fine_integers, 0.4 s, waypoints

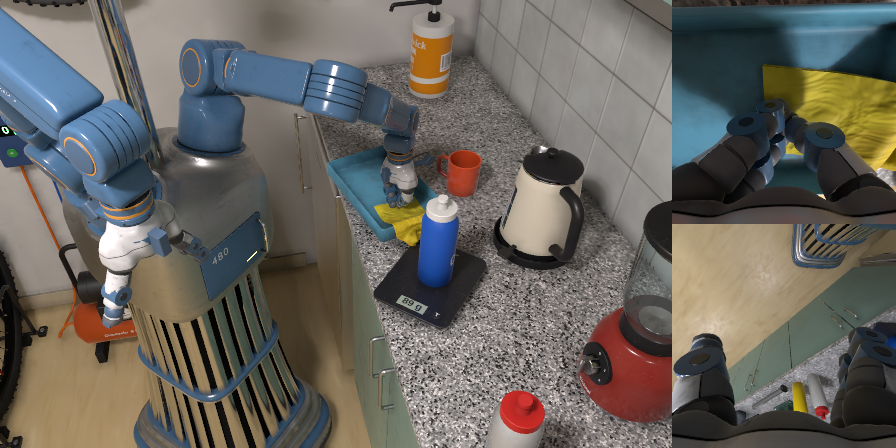R 360 -300 1263, 0 0 -100, 0 100 0, 115, tips 0 -72 116, 15 70 117, -15 70 117. L 364 380 928, 5 -2 -100, 87 -48 5, 0, tips 0 6 115, 16 -3 117, -16 -4 118. Camera 878 -595 1826, -44 61 -66, 83 56 -3
35998,-29975,126287,-1,-31409,-4,11460,0,-7164,11575,1529,7045,11743,-1529,7045,11743,36400,37973,92778,26655,15728,455,0,0,571,11507,1595,-344,11741,-1587,-379,11758

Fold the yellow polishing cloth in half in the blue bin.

35950,-29951,126395,-5,-31419,4,11460,0,-7162,11576,1529,7043,11744,-1529,7043,11744,34728,39011,92578,26636,15732,293,0,0,-33,11142,1488,140,11455,-1479,122,11464
